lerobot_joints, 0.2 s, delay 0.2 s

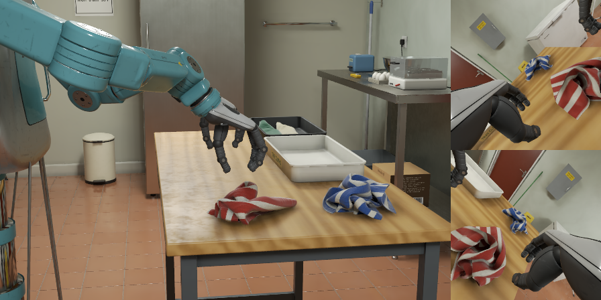R joints 68 35 -87 95 31 -62 69, 548 -144 132, 6 0 -100, 100 7 6, 36, tips 15 21 124, 21 72 125, 4 72 125. L joints 36 15 -39 93 9 -77 36, 543 109 129, 6 0 -100, -100 8 -6, 45, tips 15 -17 124, 21 -77 126, 4 -77 126. Torso joints 458. Base. Camera 372 -1407 437, 11 97 -21, 99 -12 -1
{"right_j1.pos": 68.2, "right_j2.pos": 35.2, "right_j3.pos": -86.7, "right_j4.pos": 94.7, "right_j5.pos": 31.4, "right_j6.pos": -62.1, "right_j7.pos": 69.3, "right_grip.pos": 38, "right_thumb_x.pos": 15.1, "right_thumb_y.pos": 21.3, "right_thumb_z.pos": 124.2, "right_index_x.pos": 21.2, "right_index_y.pos": 72.3, "right_index_z.pos": 125.1, "right_middle_x.pos": 4.2, "right_middle_y.pos": 72.4, "right_middle_z.pos": 125.5, "left_j1.pos": 35.9, "left_j2.pos": 14.8, "left_j3.pos": -39.5, "left_j4.pos": 93.4, "left_j5.pos": 9.1, "left_j6.pos": -77.3, "left_j7.pos": 35.8, "left_grip.pos": 47, "left_thumb_x.pos": 14.7, "left_thumb_y.pos": -17.1, "left_thumb_z.pos": 124.3, "left_index_x.pos": 21.0, "left_index_y.pos": -76.9, "left_index_z.pos": 125.8, "left_middle_x.pos": 3.8, "left_middle_y.pos": -77.1, "left_middle_z.pos": 125.6, "t1.pos": 458.4, "forward.pos": 0.0, "left.pos": 0.0, "turn_left.pos": 0.0}

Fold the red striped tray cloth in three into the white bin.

{"right_j1.pos": 68.2, "right_j2.pos": 35.2, "right_j3.pos": -86.7, "right_j4.pos": 94.7, "right_j5.pos": 31.4, "right_j6.pos": -62.1, "right_j7.pos": 69.3, "right_grip.pos": 38, "right_thumb_x.pos": 15.3, "right_thumb_y.pos": 21.1, "right_thumb_z.pos": 124.2, "right_index_x.pos": 21.1, "right_index_y.pos": 72.4, "right_index_z.pos": 125.1, "right_middle_x.pos": 4.2, "right_middle_y.pos": 72.4, "right_middle_z.pos": 125.4, "left_j1.pos": 34.4, "left_j2.pos": 11.9, "left_j3.pos": -42.0, "left_j4.pos": 92.3, "left_j5.pos": 6.5, "left_j6.pos": -76.8, "left_j7.pos": 37.2, "left_grip.pos": 99, "left_thumb_x.pos": 15.7, "left_thumb_y.pos": 8.2, "left_thumb_z.pos": 124.4, "left_index_x.pos": 21.1, "left_index_y.pos": -103.9, "left_index_z.pos": 125.0, "left_middle_x.pos": 3.7, "left_middle_y.pos": -105.0, "left_middle_z.pos": 125.7, "t1.pos": 458.4, "forward.pos": 0.0, "left.pos": 0.2, "turn_left.pos": 0.0}
